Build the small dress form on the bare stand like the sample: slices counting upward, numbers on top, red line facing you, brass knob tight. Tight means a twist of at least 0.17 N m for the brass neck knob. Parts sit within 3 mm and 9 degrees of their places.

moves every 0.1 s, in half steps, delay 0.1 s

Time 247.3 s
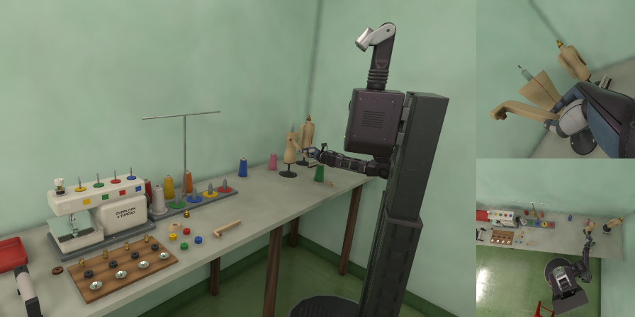C518 R593606646409507541541495591004t514525604i514546606m506538553r491536547l482535543e667597556

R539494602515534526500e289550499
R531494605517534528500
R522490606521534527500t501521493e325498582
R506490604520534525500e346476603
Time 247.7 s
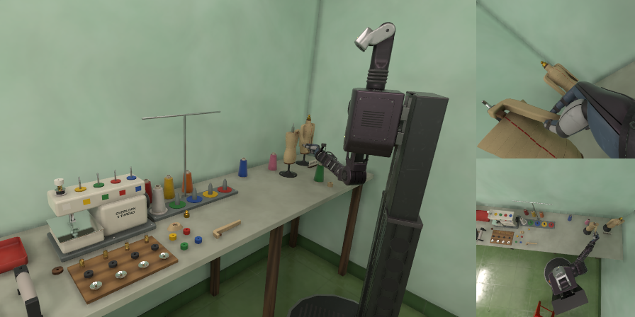C518 R602603667421486560561494579004t514525604i514546606m506538553r491536547l482535543e630608555

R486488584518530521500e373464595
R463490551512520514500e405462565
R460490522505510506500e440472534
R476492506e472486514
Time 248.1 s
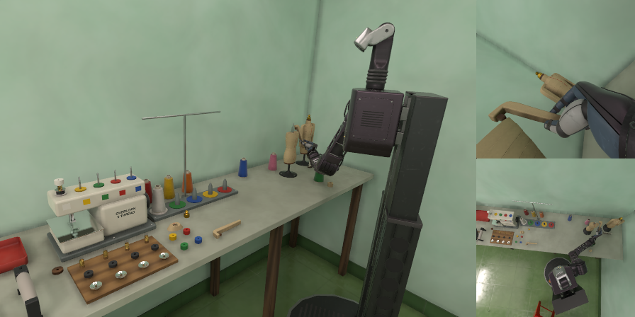C518 R600602682434471569574494567004t513525605i514546606m506538553r491536547l482535543e606602571

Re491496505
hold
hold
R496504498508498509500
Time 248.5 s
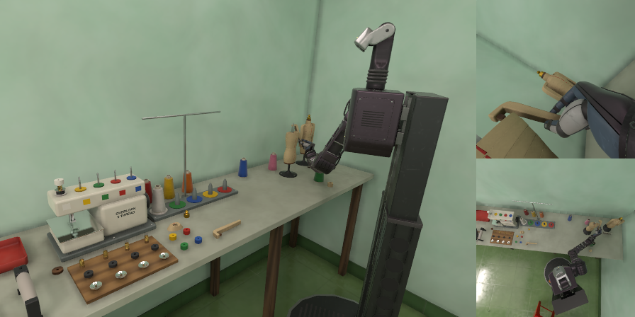C518 R598601682435471570574495567004t513525605i514546606m506538553r491536547l482535543e602601573

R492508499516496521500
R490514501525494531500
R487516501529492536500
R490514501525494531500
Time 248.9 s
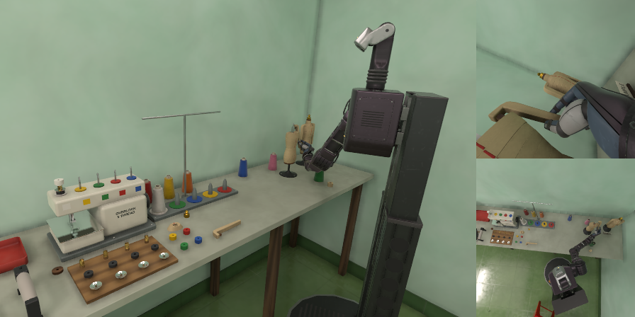C518 R596603682439453563573498569004t512525605i514546606m506538553r491536547l482535543e601599578

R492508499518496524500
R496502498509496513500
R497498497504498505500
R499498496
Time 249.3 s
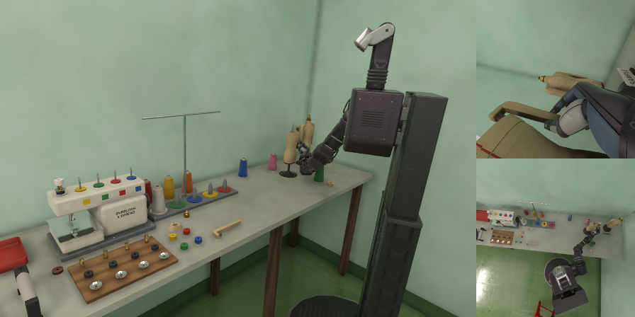C518 R595604683445438556571501571004t512525605i514546606m506538553r491536547l482535543e604595589

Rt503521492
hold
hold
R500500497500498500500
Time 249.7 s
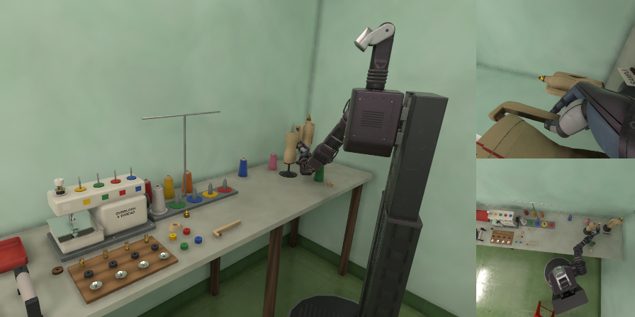C518 R595604682445438555571500571004t513525604i514546606m506538553r491536547l482535543e604595589

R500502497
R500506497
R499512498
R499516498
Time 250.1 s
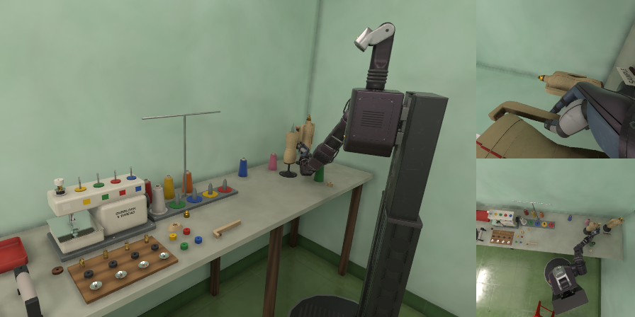C518 R595606682444438555570500571004t513526604i514546606m506538553r491536547l482535543e605595590

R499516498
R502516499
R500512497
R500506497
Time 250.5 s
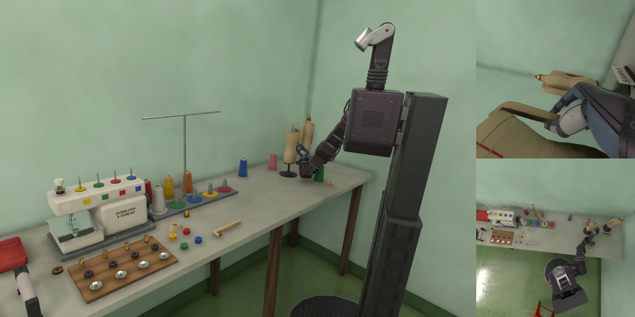C518 R595609682445438555570500571004t513526604i514546606m506538553r491536547l482535543e609593595

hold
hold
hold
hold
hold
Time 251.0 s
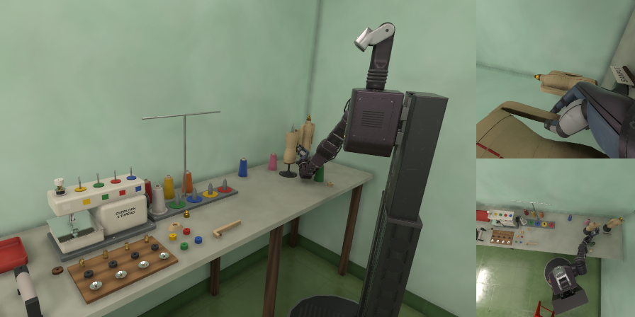C518 R595610682444438555570500571004t513526604i514546606m506538553r491536547l482535543e612591599

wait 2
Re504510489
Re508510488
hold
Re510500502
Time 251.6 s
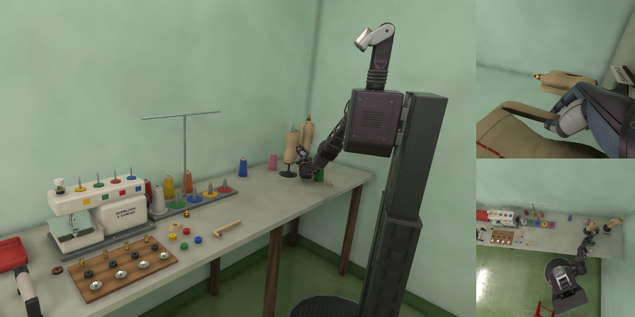C518 R595610682444438555570500571004t513526604i514546606m506538553r491536547l482535543e612593597

hold
Re511500501
Rt502511497i502489496e506492510
R500498497501500502500t500501500i500499500
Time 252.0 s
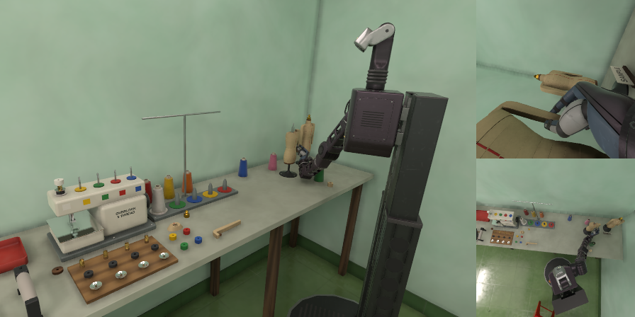C518 R595610682444438555570500571004t513525604i514546606m506538553r491536547l482535543e614593597

R503496497503500503500t500498500i500502500e495476528
R502494496t500496500i500504500e499488517
R505496493501500502500t500495499i499509499m500500502r500500501l500500501e514512488
R514494488m500499505r501497503l501498502e535538458
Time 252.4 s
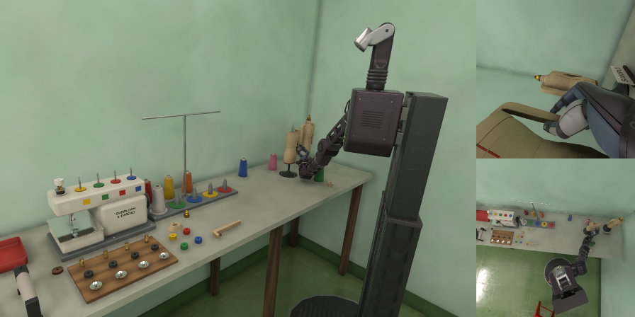C518 R596609682445436554570500571009t513522605i513550606m506538553r491536547l482535543e614590601

R519486486t500499500i499505500m500499504r500499505l500498505e554552437
R528466489t500501500i500501500m500498504r500499503l500499503e558548436
R523460493t500502500m500499503r500500502l500500502
Rt500503500m500499503r500500502l501500501
